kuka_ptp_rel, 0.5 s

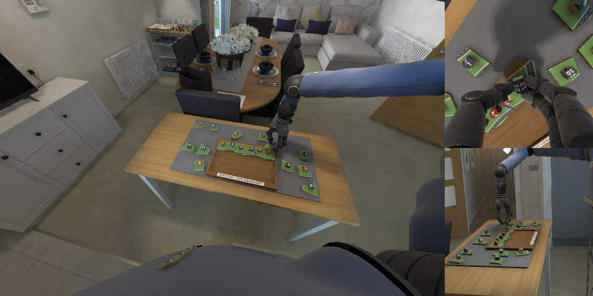R joints 100 48 -117 108 -69 0 -57, 709 -319 96, -1 0 -100, -90 -43 1, 15, tips 0 -19 177, 15 20 178, -15 16 177. Torso joints 775. Base. Camera 134 -9 765, 64 -1 -77, -2 -100 0

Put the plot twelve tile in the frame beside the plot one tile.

PTP_REL {A1 -3.78, A2 -10.28, A3 4.96, A4 0.97, A5 -1.84, A6 -1.10, A7 37.11}
GRIP(0.0)
SET_thumb({thumb_x 0.0, thumb_y 2.7, thumb_z -1.8})
SET_index({index_x 0.0, index_y -3.0, index_z -1.1})
SET_middle({middle_x 0.0, middle_y -1.4, middle_z -1.0})
SET_torso({t1 4.7})
